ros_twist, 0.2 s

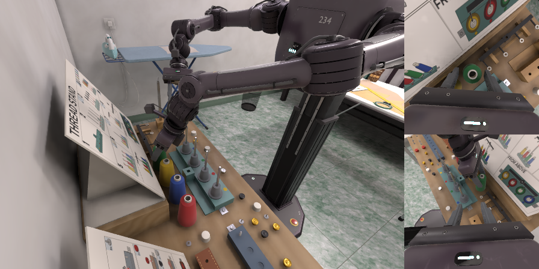R 513 -190 196, 31 59 -74, 89 -46 0, 43. L 630 -68 84, 30 -30 -91, -70 -71 0, 60. Base. Camera 766 429 539, -42 -69 -60, -88 48 7

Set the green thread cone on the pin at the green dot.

right_twist: {linear: {x: 0.000, y: 0.000, z: 0.000}, angular: {x: 0.00, y: 0.00, z: 0.00}}
right_gripper: {position: 0.043}
left_twist: {linear: {x: -0.002, y: 0.002, z: 0.001}, angular: {x: 0.01, y: 0.00, z: 0.04}}
left_gripper: {position: 0.054}
cmd_vel: {linear: {x: 0.000, y: 0.000}, angular: {z: 0.00}}
